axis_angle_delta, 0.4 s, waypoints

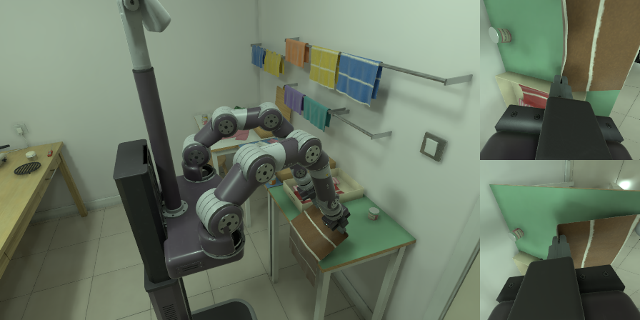R 559 -81 97, 44 10 -89, -87 -18 -45, 2. L 554 94 92, 43 -9 -90, -88 17 -43, 2. Base. Camera -26 -772 927, 22 83 -50, 95 -29 -6

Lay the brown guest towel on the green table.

right position: 5.2 0.0 -3.1; rotation: -0.18 0.96 -0.23 4.2; gripper: 0.3
left position: 5.2 -0.1 -3.1; rotation: 0.21 0.94 0.28 4.4; gripper: 0.4
